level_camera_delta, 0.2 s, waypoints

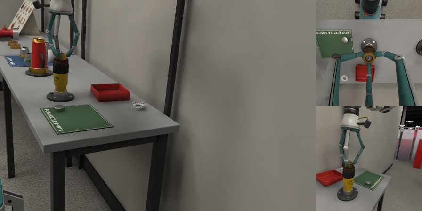R -335 258 1194, 0 100 0, -2 0 100, 35, tips 0 -24 199, 20 12 200, -22 12 200. Base. Camera 1189, 3 33 94, 99 -10 0

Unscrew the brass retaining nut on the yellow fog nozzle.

R501500500500501500502t500500500i501500500m499502500 B500501500
